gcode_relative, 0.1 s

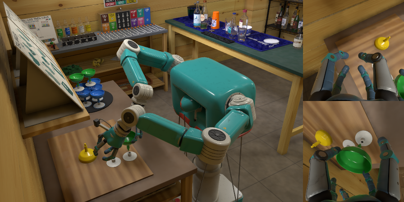R 486 37 127, 45 9 -89, -20 98 0, 77, tips 0 -47 123, 76 0 121, 0 43 123, -78 0 121. L 635 153 183, 56 -30 -77, 14 -88 45, 36, tips 0 25 123, 25 0 123, 0 -25 123, -25 0 123. Base. Camera 802 993 871, -37 -79 -49, -89 45 -5

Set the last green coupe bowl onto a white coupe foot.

T1 G91 G1 X-1.0 Y0.4 Z-3.6 A0.0 B0.0 C0.0 S61.9
T2 G91 G1 X0.0 Y0.0 Z0.0 A0.0 B0.0 C0.0 S35.7
